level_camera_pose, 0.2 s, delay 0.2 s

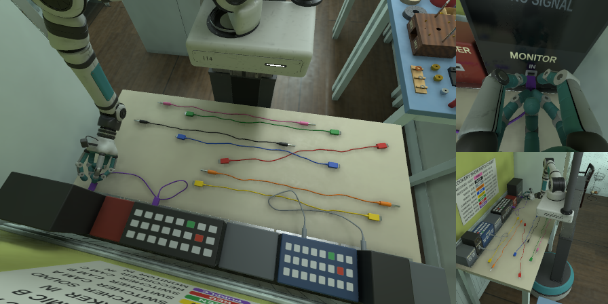R -527 675 219, -25 32 -91, -61 68 40, 21, tips 0 -28 146, 27 -9 147, 0 7 143, 12 -17 93, -10 -1 143. Base. Camera 735, -6 91 41, 100 7 0
R368669305475532409439568540021t500500500i500500500m500500500r500500500l500500500 B500500500

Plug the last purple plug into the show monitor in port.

R368669304475531408439568540022i500500499m492491492l512507491
